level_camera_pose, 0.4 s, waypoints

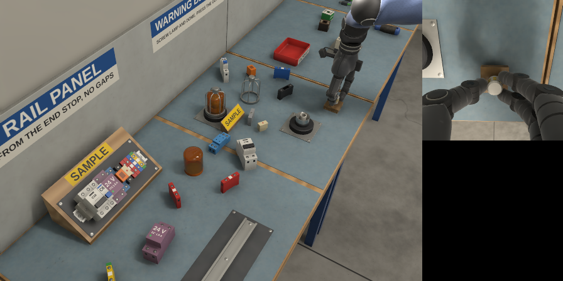R 411 856 1074, -1 100 0, 58 1 82, 14, tips 0 -19 178, 15 18 179, -15 18 178. Base. Camera 903, 0 70 71, 100 0 0
R603714518499600500558501582014t500500500i500500500m500500500 B500500500

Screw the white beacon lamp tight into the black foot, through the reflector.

R603713519499600499558501582000t500509495i500495496m500494497
